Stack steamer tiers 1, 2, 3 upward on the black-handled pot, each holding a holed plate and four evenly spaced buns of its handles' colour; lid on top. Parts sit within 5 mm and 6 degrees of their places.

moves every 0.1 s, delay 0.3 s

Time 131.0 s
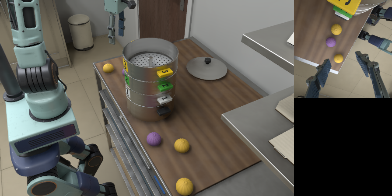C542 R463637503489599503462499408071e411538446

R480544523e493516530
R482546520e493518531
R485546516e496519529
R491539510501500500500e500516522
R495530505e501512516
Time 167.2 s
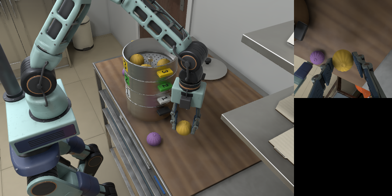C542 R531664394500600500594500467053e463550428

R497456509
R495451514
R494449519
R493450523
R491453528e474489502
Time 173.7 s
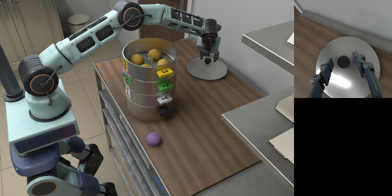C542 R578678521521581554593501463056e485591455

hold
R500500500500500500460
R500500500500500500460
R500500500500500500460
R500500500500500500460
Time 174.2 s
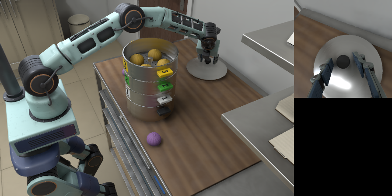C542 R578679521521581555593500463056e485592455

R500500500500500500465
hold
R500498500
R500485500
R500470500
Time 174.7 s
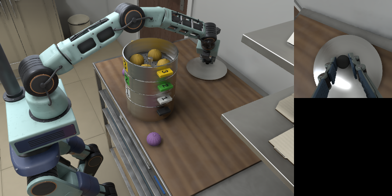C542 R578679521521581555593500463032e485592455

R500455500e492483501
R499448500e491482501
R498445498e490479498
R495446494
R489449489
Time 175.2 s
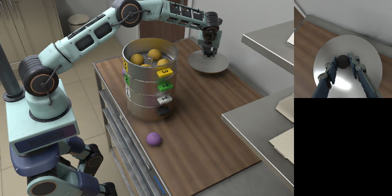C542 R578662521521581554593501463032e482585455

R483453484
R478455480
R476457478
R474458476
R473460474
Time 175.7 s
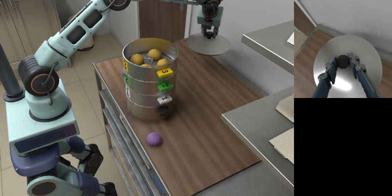C542 R571635514522581555593500463032e472567451

R472463473
R470465472
R469467471
R467468470e466476481
R466471469e465479480
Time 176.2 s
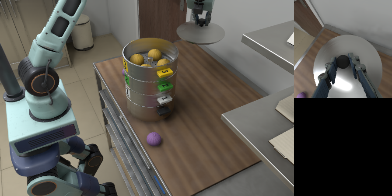C542 R556615501522581555593500463032e456549441

R465474468e464480477
R463477466
R463481466
R462485465
R461488464
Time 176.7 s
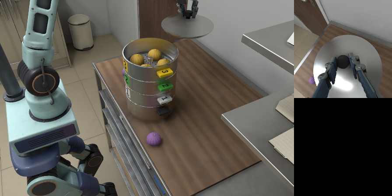C542 R537599484522581555593500463032e435536428

R461492464
R460496463
R460503464
R462510466
R472517475
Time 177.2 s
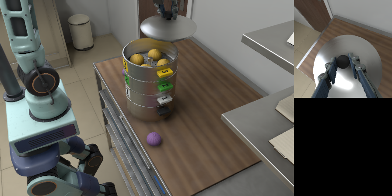C542 R515594465522581555593500463032e414532412

R484520484e487503487
R494515493
hold
hold
hold
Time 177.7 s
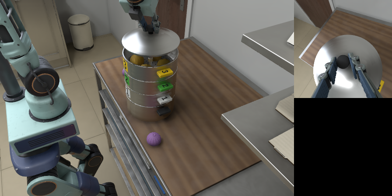C542 R503602453521581555593501463032e401533402

R500508500
R500516500
R500517500
R500513499
R500511499
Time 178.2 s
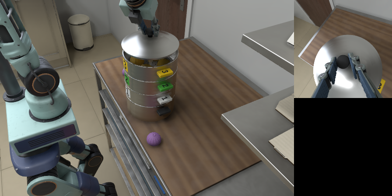C542 R502606453521581555593500463032e402533402

R500509500
R500505500
hold
hold
R500501500500500500520
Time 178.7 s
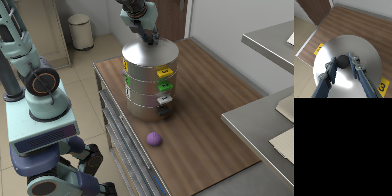C542 R503611453521581555593500463032e403533403

hold
hold
hold
R500498500
R500490500
R500480500500500500516
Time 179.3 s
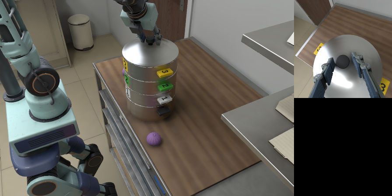C542 R503611453521581555593500463052e403533403

R500469500
R500462500500500500530e496501493
R500459500e498501491
R500460500500499500524
R500468500
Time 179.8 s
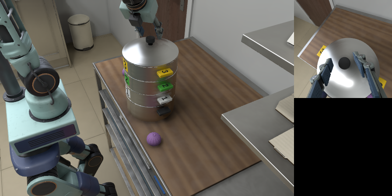C542 R503601453521581555593500463070e401533401

R500478501
R500489501
hold
hold
hold
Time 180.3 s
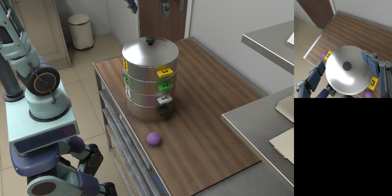C542 R503584453521581555593500464100e402533400

hold
hold
hold
hold
hold
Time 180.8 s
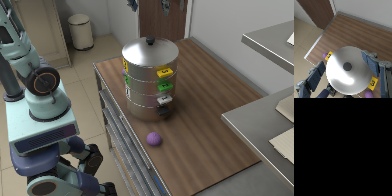C542 R503584453521581555593500464100e402533400

hold
hold
hold
hold
hold
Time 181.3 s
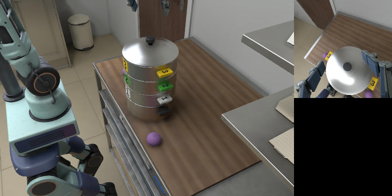C542 R503584453521581555593500464100e402533400

done
